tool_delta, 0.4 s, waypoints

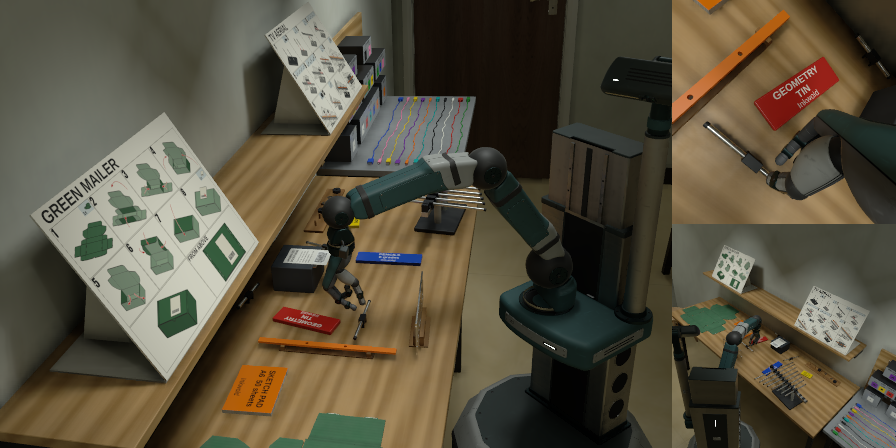R -16 983 1512, 58 80 -16, -77 60 21, 4, tips 15 33 124, 16 60 125, 7 44 75. Base. Camera 1025, -3 45 89, 100 7 0

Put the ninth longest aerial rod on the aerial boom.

R501501526500499499499t500500500i499499500m500500499 B500500500
